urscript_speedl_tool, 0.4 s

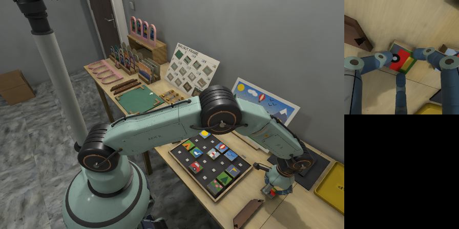R 396 770 339, 1 100 0, 84 -1 54, 42, tips 0 -25 146, 27 14 147, -29 15 147. Base. Camera 805, -2 69 73, 100 4 0

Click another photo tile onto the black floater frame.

speedl(in_tool([0.000, 0.000, -0.058, 0.00, 0.00, 0.00]), a=5)
rq_move(206)
set_thumb([0.000, 0.000, 0.000])
set_index([0.000, 0.000, 0.000])
set_middle([0.000, 0.000, 0.000])
set_base([0.000, 0.000, 0.000])
